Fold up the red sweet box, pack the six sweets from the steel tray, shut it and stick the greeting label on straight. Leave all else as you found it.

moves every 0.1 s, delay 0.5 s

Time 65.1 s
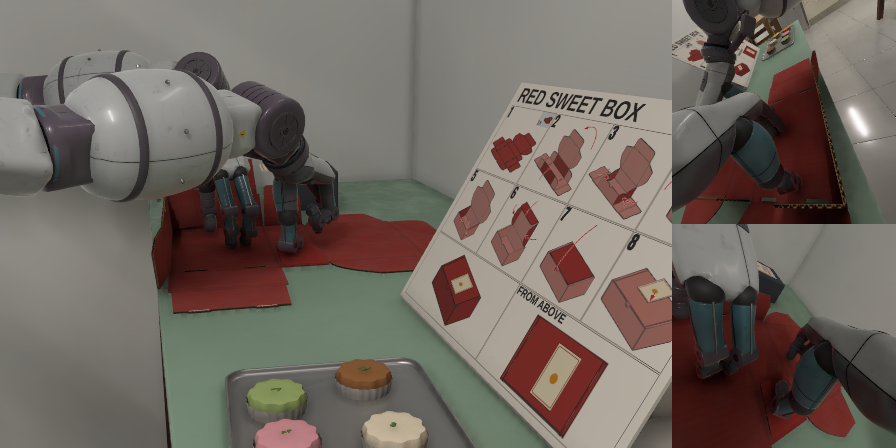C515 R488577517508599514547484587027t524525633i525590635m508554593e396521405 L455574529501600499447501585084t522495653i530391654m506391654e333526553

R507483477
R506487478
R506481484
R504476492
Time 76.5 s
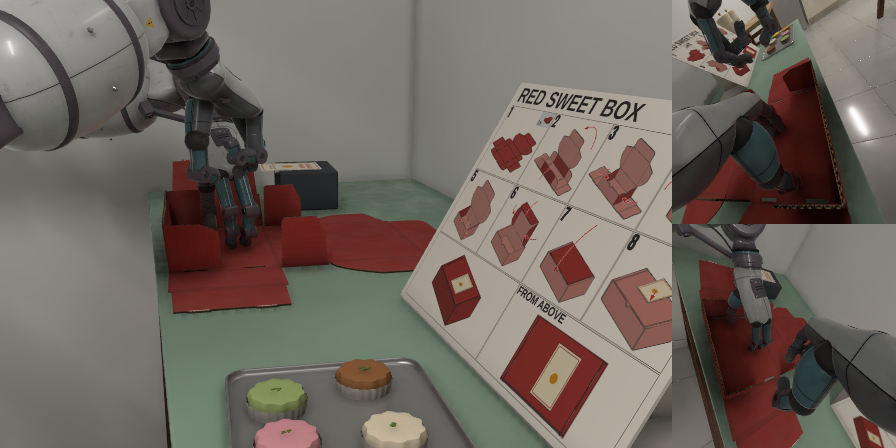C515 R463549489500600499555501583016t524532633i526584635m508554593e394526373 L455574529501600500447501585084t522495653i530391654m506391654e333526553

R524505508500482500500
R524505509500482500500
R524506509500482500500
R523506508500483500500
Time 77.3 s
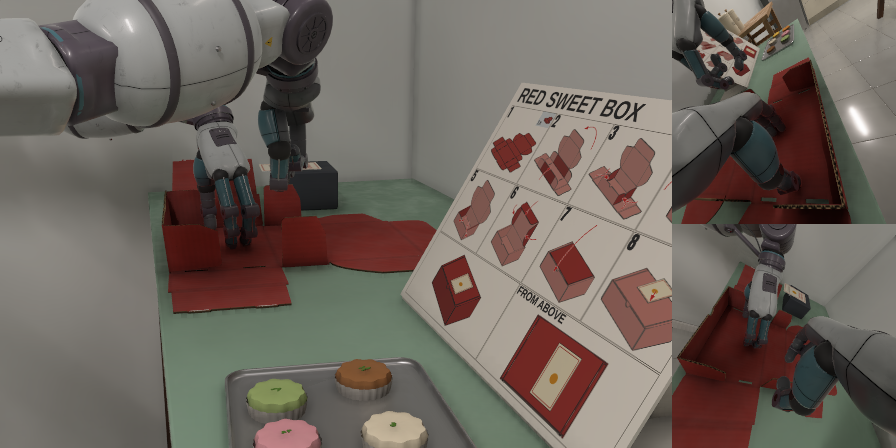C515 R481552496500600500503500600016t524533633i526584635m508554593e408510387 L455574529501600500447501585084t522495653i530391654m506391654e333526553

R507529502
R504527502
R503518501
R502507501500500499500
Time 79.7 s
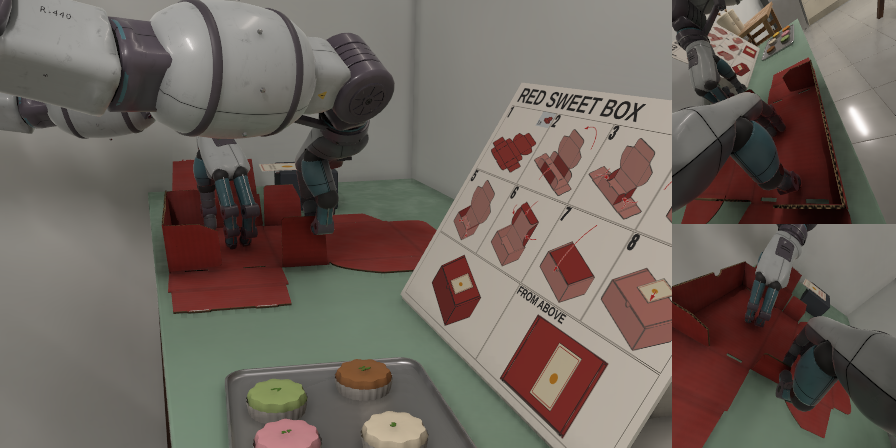C515 R492569499500600500480500598000t524545634i528566636m508554593e413498410 L455574529501600500447501585084t522495653i530391654m506391654e333526553

Rm500500496
Rm500500496
R500501501t501506498i501494497m500500496
R494497500t501509496i501491495m500500496
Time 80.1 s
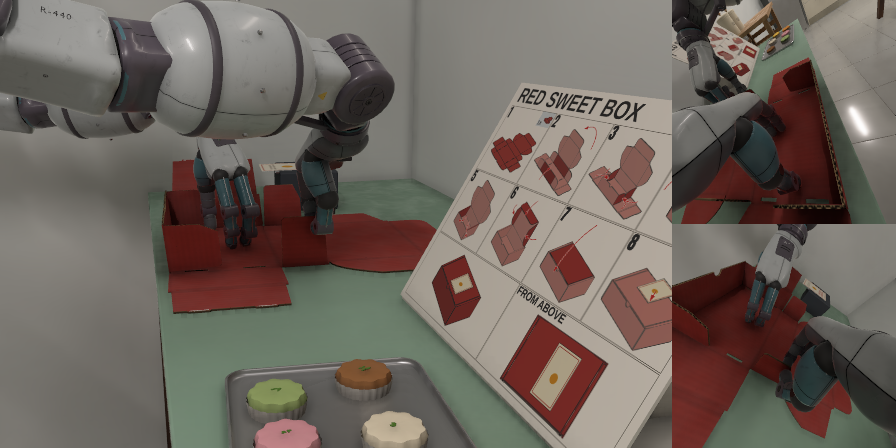C515 R492569499500600500480500598000t524545633i528565635m509554590e413498410 L455574529501600500447501585084t522495653i530391654m506391654e333526553

R486493499m500500496
R481494497t501509496m500501497e495517473
R479496496
R478499496i502490494m500502499
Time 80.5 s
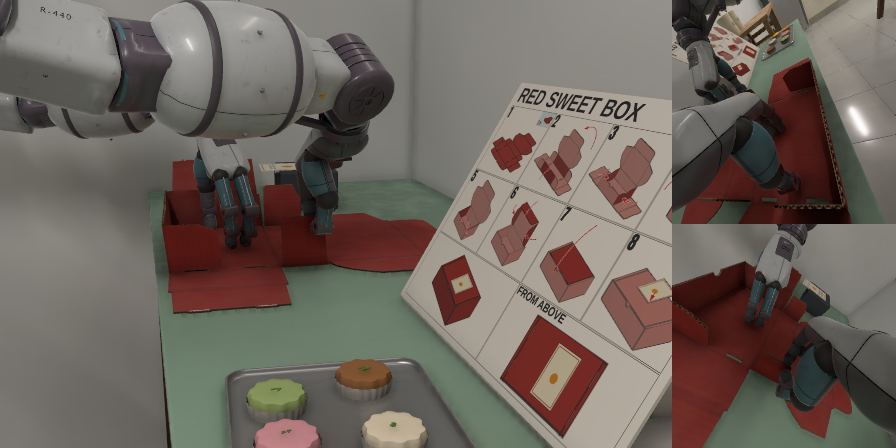C515 R492569499500600500480500598000t524546633i528565635m509554584e413498410 L455574529501600500447501585084t522495653i530391654m506391654e333526553

R477503496
R477508496
R478512496
R479515496
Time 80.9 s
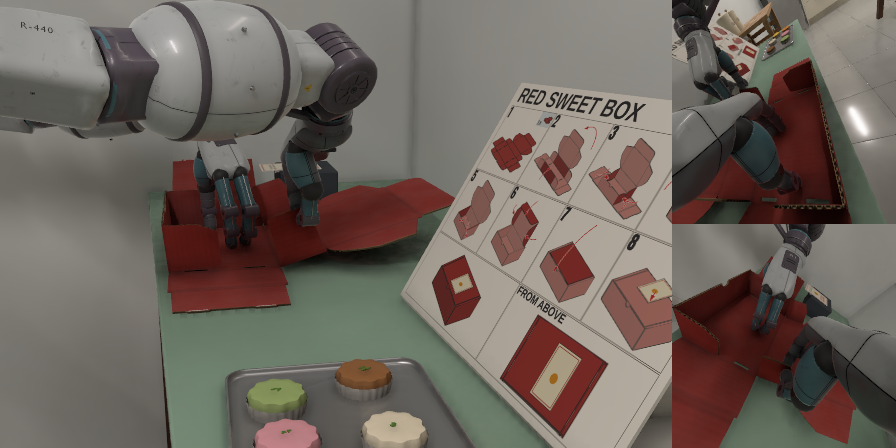C515 R486565498501600500480500598000t523546633i528565636m509555580e411503402 L455574529501600500448501585084t522495653i530391654m506391654e333525553

R481519497
R483522497
R486523497
R490522498
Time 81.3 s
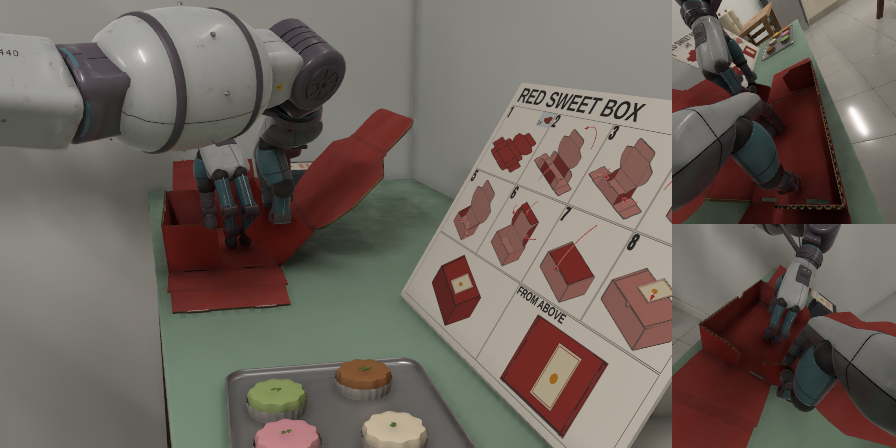C515 R476565496501600500480500598000t523546632i528565635m509556579e408510393 L454574529501600500448501585084t522495653i530391654m506391654e333525553

R495518499
R499514500
R499513500
hold
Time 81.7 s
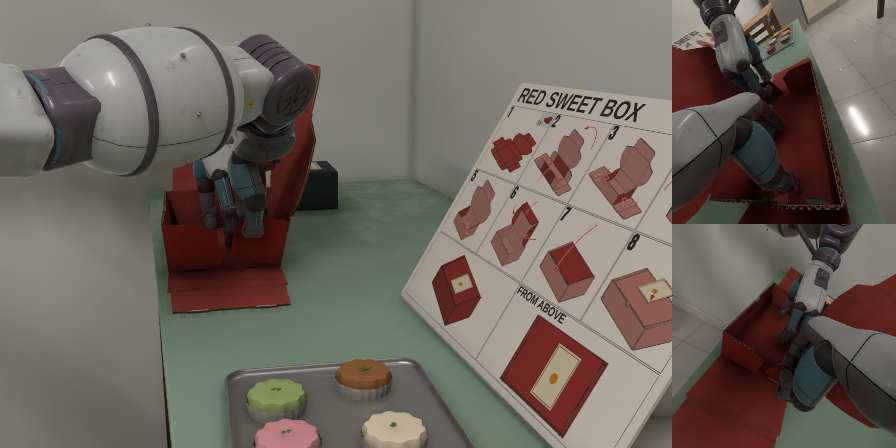C515 R467570494501600500480500598000t524546632i528565635m509556579e403516387 L454574529501600500447501585084t521495653i529391654m506391654e333526553

hold
R500510500 L499507502i500499501m500499501
R501509500 L499499502t500500501m500498501
R501507500 L499490501t500502501i501498501m500497501
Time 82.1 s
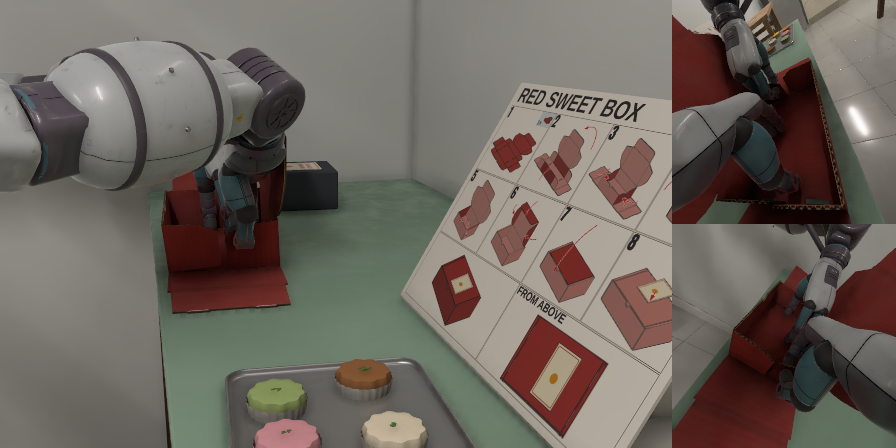C515 R465572494501600501480499598000t524546632i528564634m509556579e401518385 L454574529501600500447501585084t521495653i530391654m506391654e333525553

R502505500 L500479501t500497500i500502500m500502500
R502504500 L502467501t500492500i500506500m500507500
R502502501 L501462502t500490500i500509500m500510500
R501501501 L498460509t500490500i500510500m500510500
R501501500 L495461519t500490500i500510500m500510500
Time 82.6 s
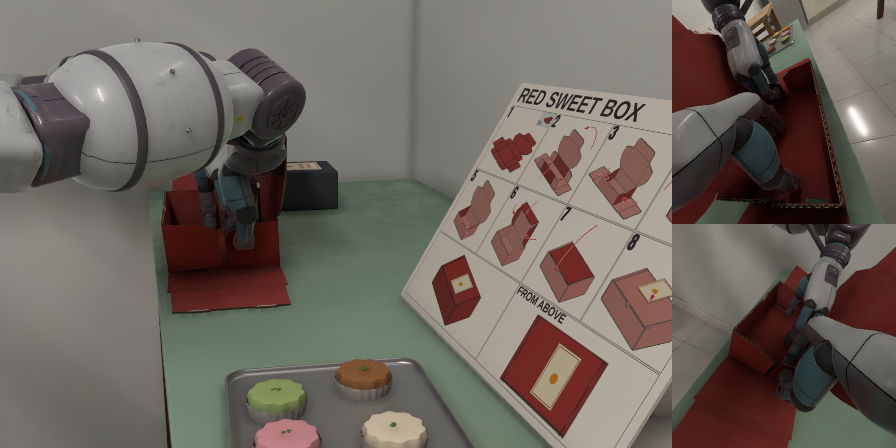C515 R465573494500600501480499598000t524545632i528564634m509556578e401519385 L454574529501600500447501585084t521495653i529390655m505390654e332526554

L492467530499499501500t500491500i500510500m500506500
L491473539499498501500t500493500i500505500m500505500
L490481546500497501500t500498500i500504500m500504500
L489488549500496501500t500502500m501500500e490490516
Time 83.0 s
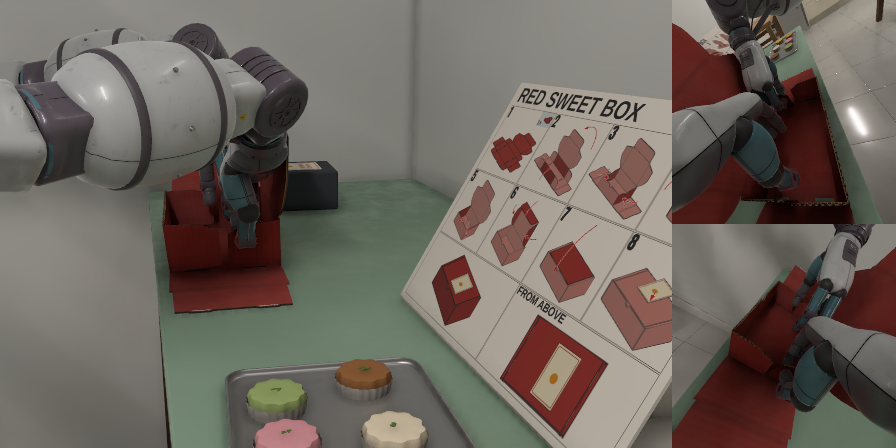C515 R466572494500600500480500598000t524546633i528564635m509556579e402518385 L454561529501600500447500585073t521489654i530395655m506396655e333522557

L488493550500495501500t500497499i500504499m500501500
L486495550501493501500t500499500i500501500m500502500
L483498550502490502500t500497500i500501500m500501500
L481502549503488503500t500499500i500499500m500501500
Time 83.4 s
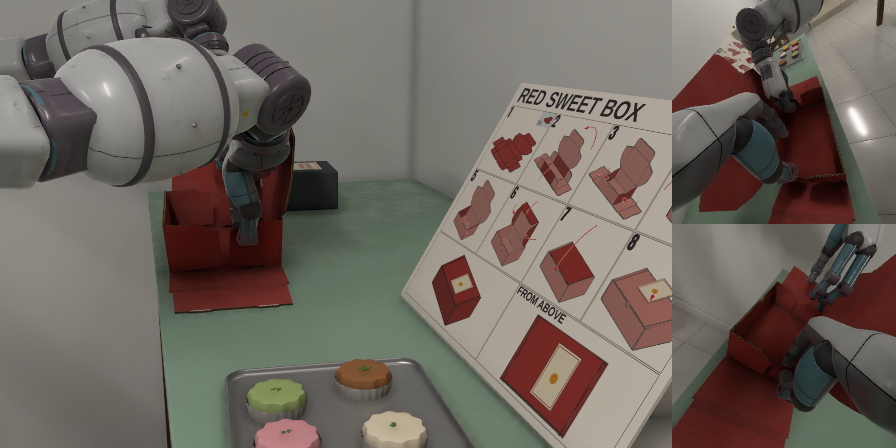C515 R466571494500600500480500598000t524546633i528564635m509556579e402518386 L451545541501600500446500584051t522477654i530407655m506405654e332516565

L480504547503488503500
L481506544503489503500
L487517531504493504500
L494526516504498504500
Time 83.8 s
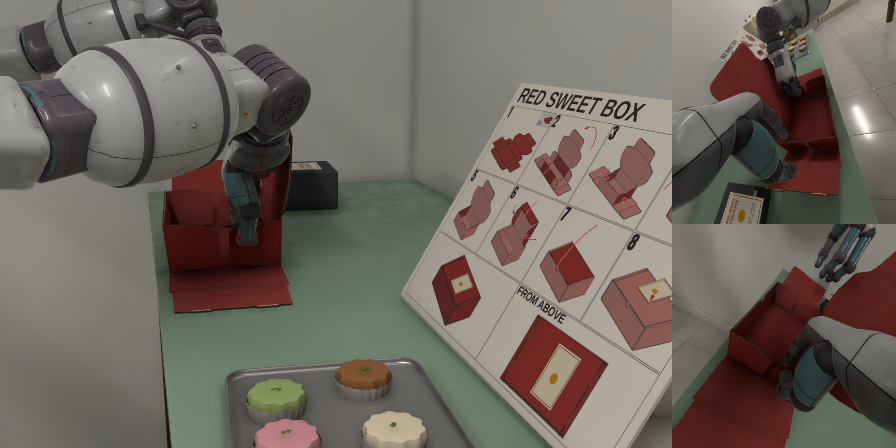C515 R466571494500600500480500598000t524546633i528564635m509556579e402518386 L446539563500600500440500580046t522476653i530410655m506408654e327511572

L500531502504503503500
R500503500 L504528492503507502500
L506519481501511501500
L508508474499515499500
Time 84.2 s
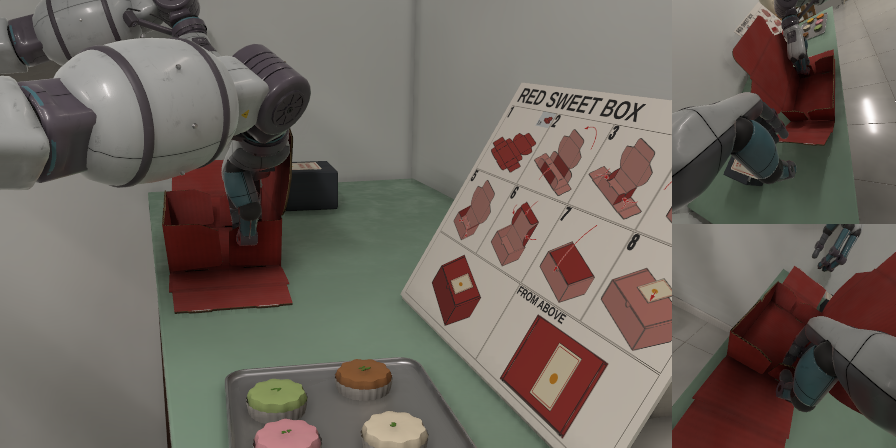C515 R466571494500600500480500598000t524546633i528564635m509556579e402518386 L438540583496600504427494568045t522475653i530409655m506408654e317508578

L509502473496517498500
L509504475494517498500
L508503478494517497500i501498500m500496501
L508500480493517497500
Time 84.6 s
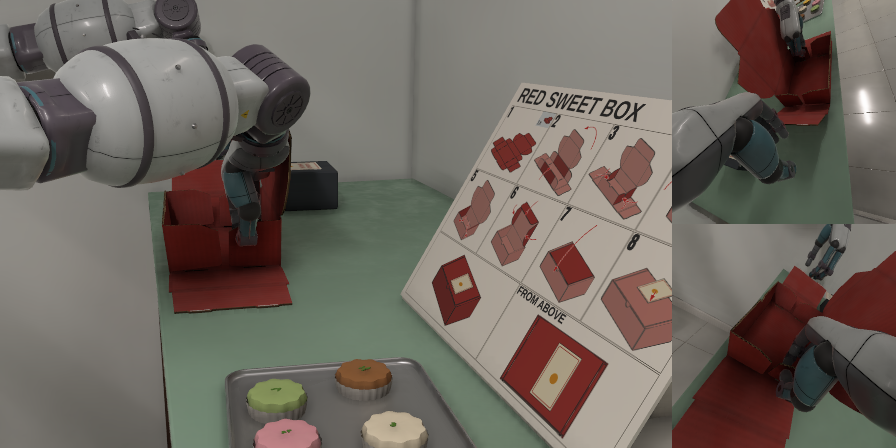C515 R466572494500600500480500598000t524546633i528564635m509556579e402518386 L437551586491599509429488570045t522475653i530409655m506408654e318509577

L509495477493516497500i500499500m500498500
L510494473493515498500t500501500i500501500
L510495469493512498500
L509499468493508499500
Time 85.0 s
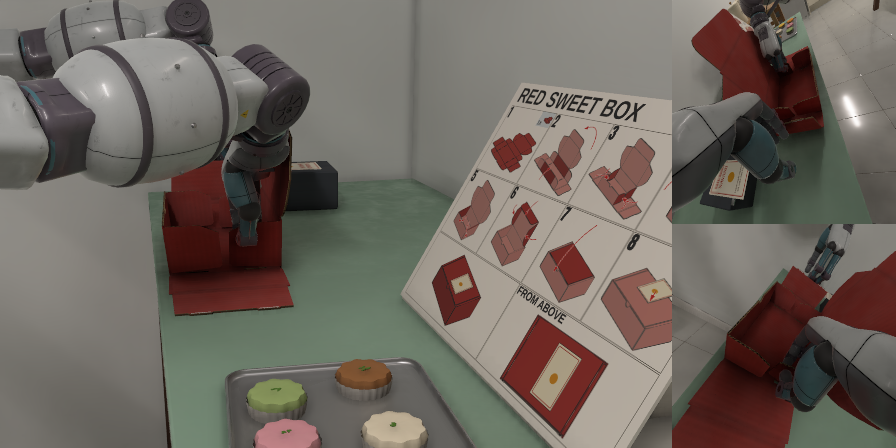C515 R466572494500600500480500598000t524545633i528564635m509556579e402518386 L440552576497600505447494584044t522475653i529410654m506411654e324510574

L508504470494504499500
L507509473495501499500m501500500
L505515476
L504518480500500500500
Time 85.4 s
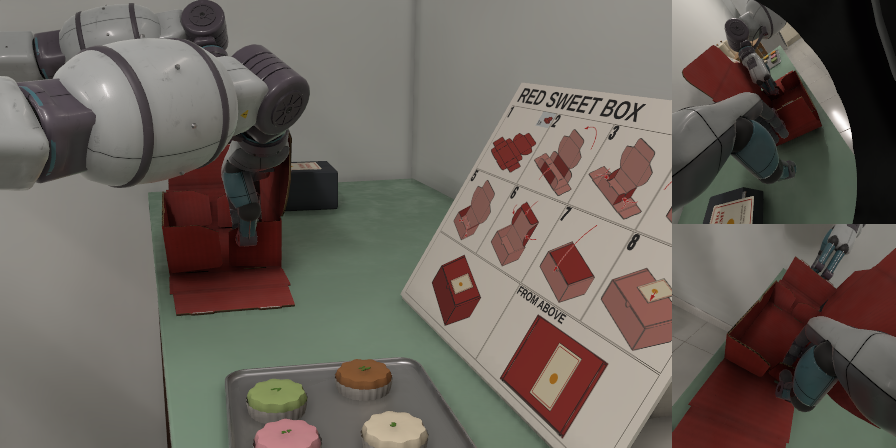C515 R466572494500600500480500598000t524545633i528564635m509556579e402518386 L444551565502600495469505595046t522475653i530408654m506408655e332510570

L503522484505500501500i500497501
L502524488509500502500m499499501
L501516494507500502500i500496501
Li500499500
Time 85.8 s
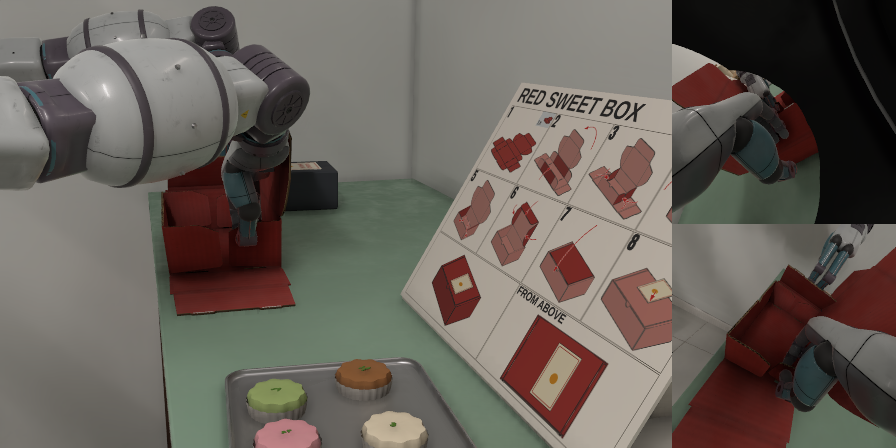C515 R466572494500600500480500598000t524545633i528564635m509556579e402518386 L448552552503599487476514596046t522475653i530409654m506408654e336514564

L500502501
Li500501499
L500502501i500501500m500501500
hold
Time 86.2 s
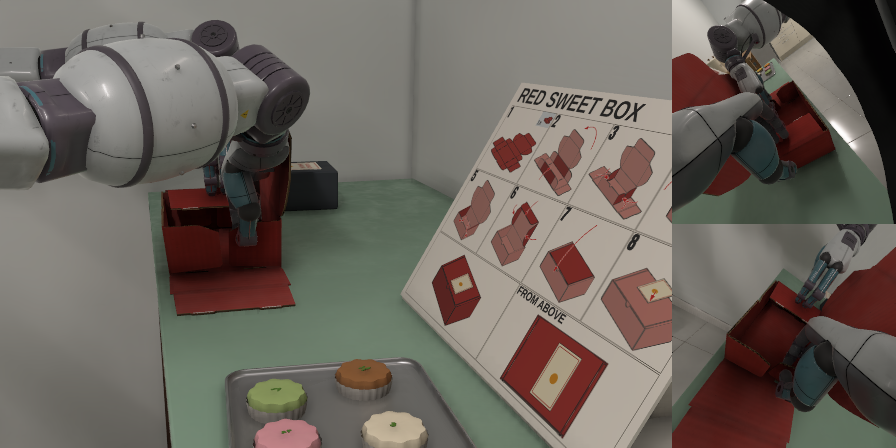C515 R466572494500600500480500598000t524545633i528564635m509556579e402518386 L449560545502600492476508597046t522475653i530409655m506409654e337517561

L500503500502500501500t500498500i500501500
L499508496508499502500
L499515492514498504500t500494499i500504499m500502499
L499519494512498504500
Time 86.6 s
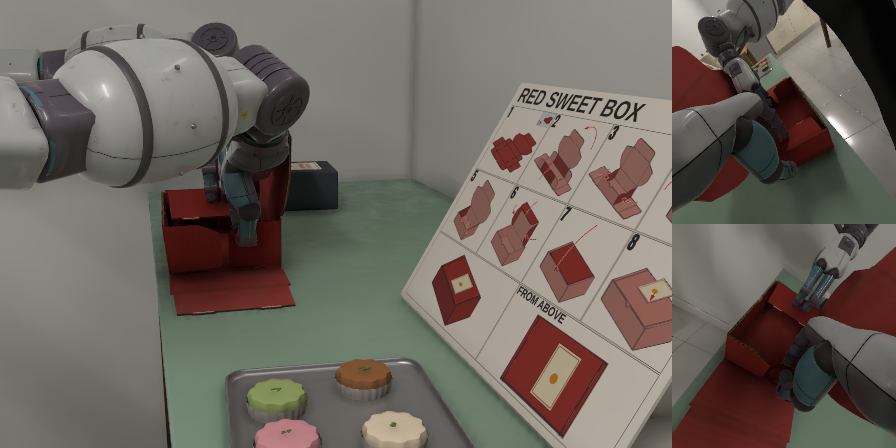C515 R466572494500600500480500598000t524545633i528564635m509556579e402518386 L449561544501600494476506597047t522475653i530408655m506408655e337517561

L499519498507499502500
L499518501503499501500t500499500
L499516502
L501512503501500500500t500499500i500502500m500502500
